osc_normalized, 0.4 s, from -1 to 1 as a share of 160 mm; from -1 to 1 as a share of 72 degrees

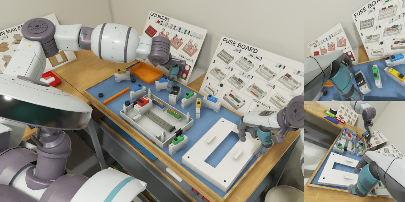R 565 -409 161, -1 0 -100, 57 82 0, 30, tips 21 23 153, 22 93 155, 9 54 92. L 832 -21 123, -1 1 -100, -100 -5 1, 64, tips 21 0 153, 21 -115 154, 9 -54 93. Camera -44 -398 824, 66 38 -65, 46 -89 -6

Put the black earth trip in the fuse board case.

[0.001, 0.000, 0.000, 0.000, 0.000, 0.000, 0.51, 0.000, 0.000, 0.000, 0.000, 0.000, 0.000, 0.000, 0.000, 0.000, 0.013, -0.003, -0.027, 0.000, 0.000, 0.000, -0.08, 0.000, 0.000, 0.000, 0.000, 0.000, 0.000, 0.000, 0.000, 0.000]
